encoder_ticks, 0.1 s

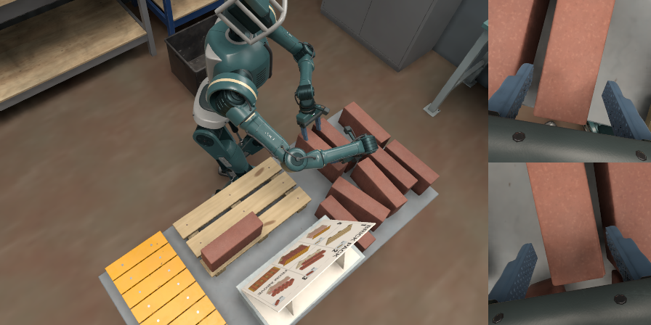R joints 64 26 -64 62 -94 99 -111, 508 -161 154, -34 25 -91, 60 80 0, 74. L joints 49 13 -76 110 -146 88 49, 385 -67 153, 34 -26 -90, -59 -81 1, 74. Torso joints 396. Base. Camera 231 -1085 1536, -7 50 -86, 98 20 4
2771,2347,1316,2753,982,3178,786,74,2604,2193,1186,3303,383,3055,2605,74,396,0,0,2048

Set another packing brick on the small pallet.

2745,2342,1306,2740,970,3144,771,74,2581,2199,1165,3272,355,3007,2597,74,396,0,0,2048
